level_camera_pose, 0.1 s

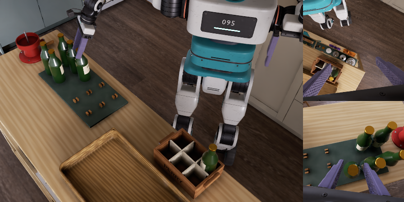R -345 955 1137, -39 91 -15, -35 0 94, 58. L 438 680 744, 0 100 0, 97 0 -24, 128. Base. Camera 1140, 0 75 66, 100 0 0
R414739534461591485465500594058 L609670436500600500597500476128 B500500500

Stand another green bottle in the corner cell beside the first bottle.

R414741534
